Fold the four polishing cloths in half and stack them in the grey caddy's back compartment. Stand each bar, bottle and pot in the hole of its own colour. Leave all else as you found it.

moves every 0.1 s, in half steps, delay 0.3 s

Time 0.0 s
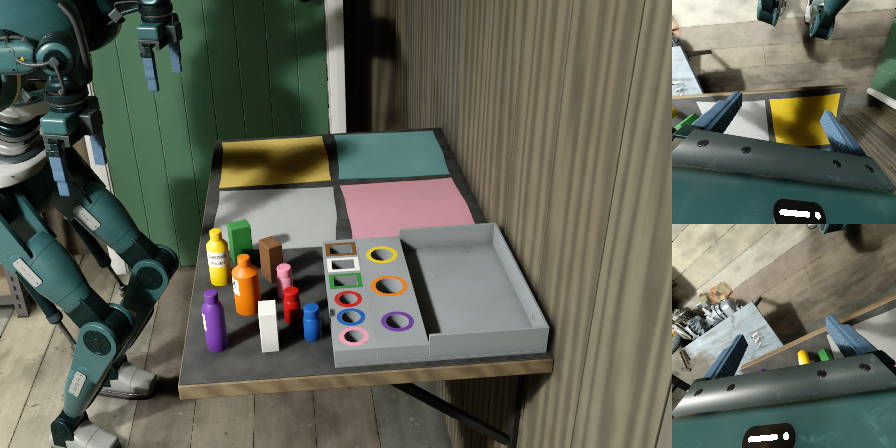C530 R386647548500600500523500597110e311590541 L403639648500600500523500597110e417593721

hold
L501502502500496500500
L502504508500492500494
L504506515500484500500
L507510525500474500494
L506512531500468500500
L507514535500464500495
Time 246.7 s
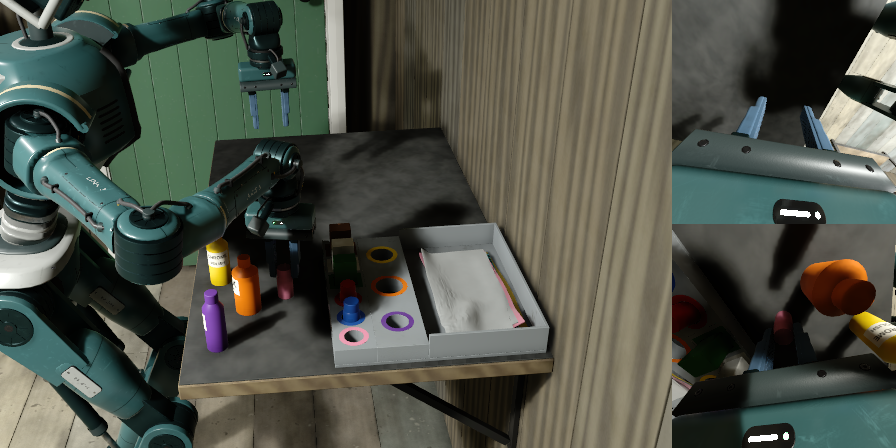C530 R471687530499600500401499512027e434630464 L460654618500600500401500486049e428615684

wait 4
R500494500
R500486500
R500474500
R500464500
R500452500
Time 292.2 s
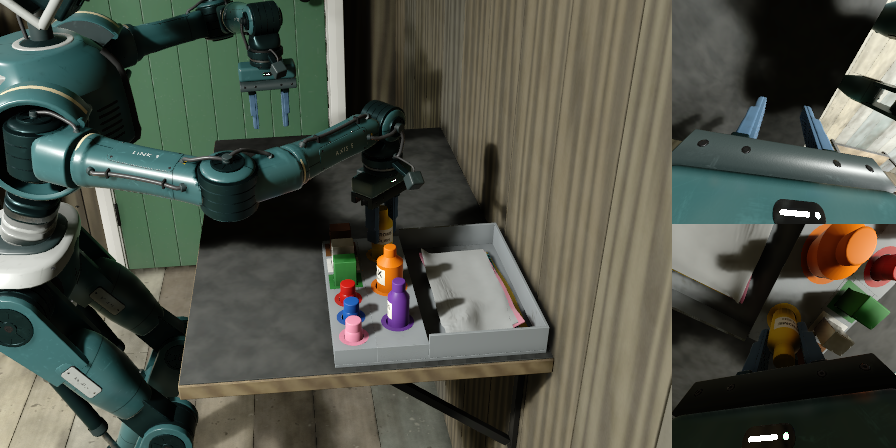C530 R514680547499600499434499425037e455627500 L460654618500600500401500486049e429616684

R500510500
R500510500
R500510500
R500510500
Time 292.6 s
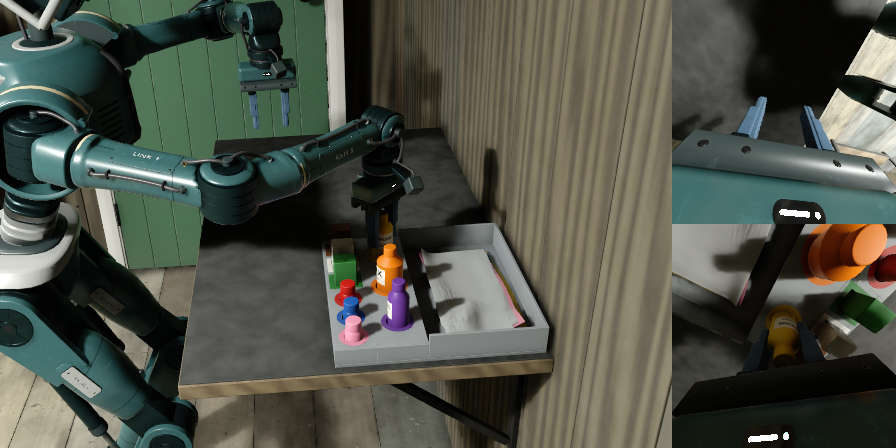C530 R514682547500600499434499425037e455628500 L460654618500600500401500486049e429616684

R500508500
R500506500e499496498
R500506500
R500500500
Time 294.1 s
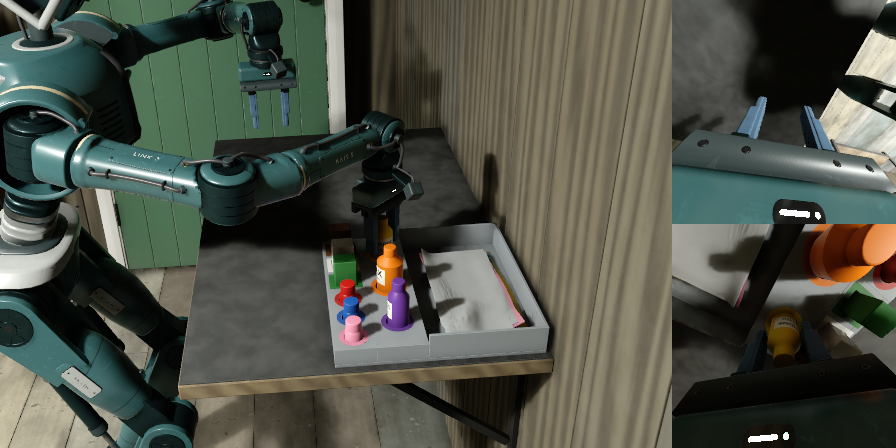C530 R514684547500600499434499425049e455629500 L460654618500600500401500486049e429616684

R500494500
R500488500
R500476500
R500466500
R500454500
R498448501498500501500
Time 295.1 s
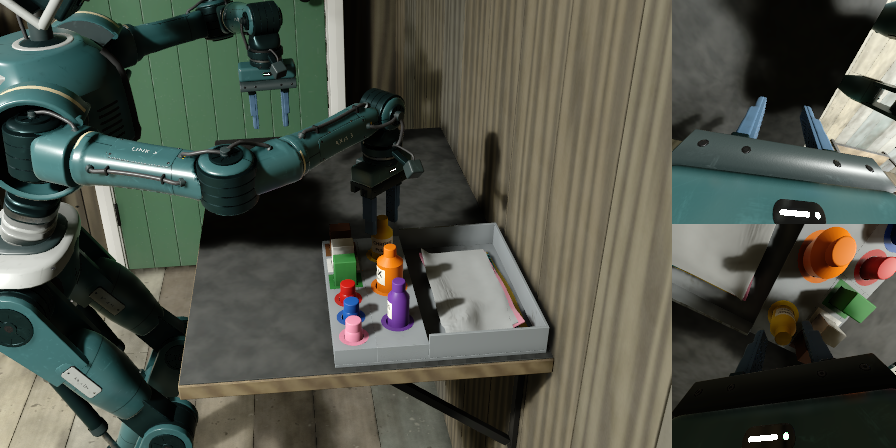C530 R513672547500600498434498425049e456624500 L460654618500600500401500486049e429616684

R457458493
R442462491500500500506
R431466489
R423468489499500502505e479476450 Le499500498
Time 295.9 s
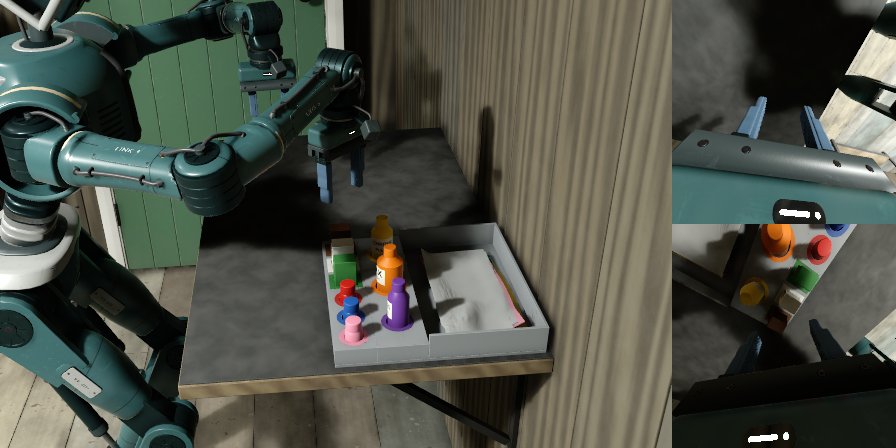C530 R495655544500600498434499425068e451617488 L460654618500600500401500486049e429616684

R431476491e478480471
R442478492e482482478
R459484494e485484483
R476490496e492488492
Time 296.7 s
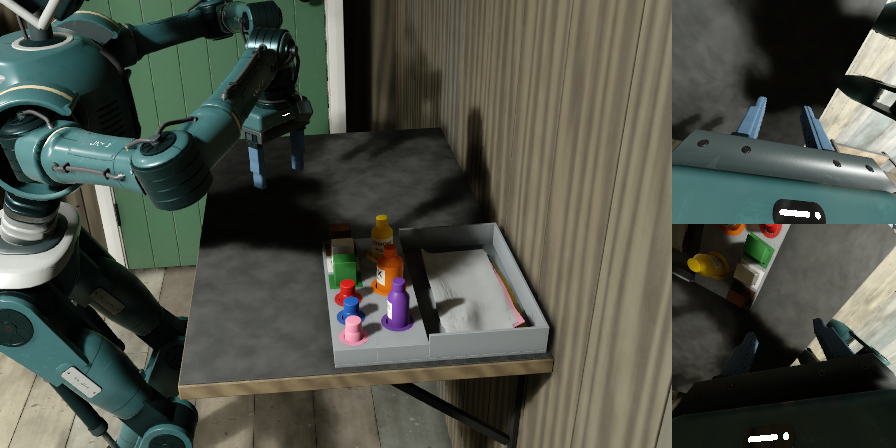C530 R471645541500600499434499425078e442608474 L460654618500600500401500486049e428615684

hold
hold
hold
hold
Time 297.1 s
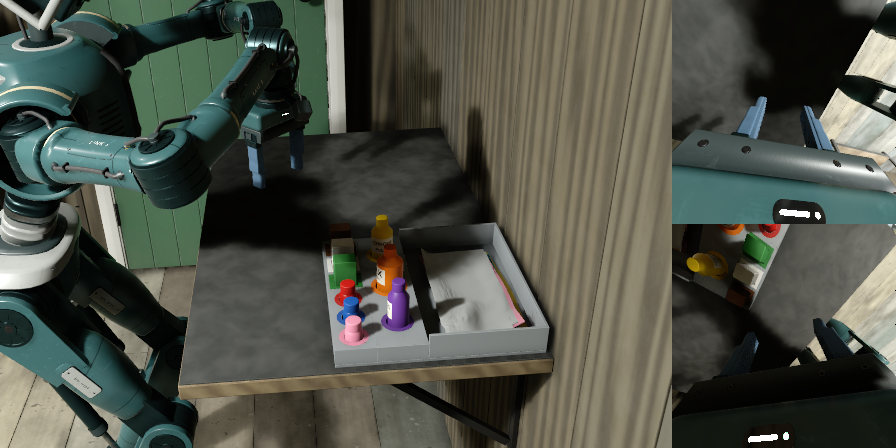C530 R471645541499600499434499425078e442607474 L460654618500600500401500486049e429615684

hold
hold
hold
hold
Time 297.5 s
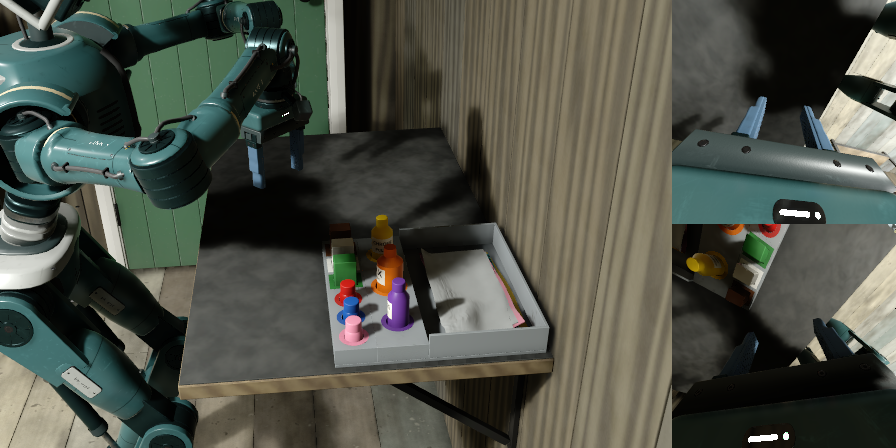C530 R471645541499600499434499425078e442607474 L460654618500600500401500486049e429615684

done
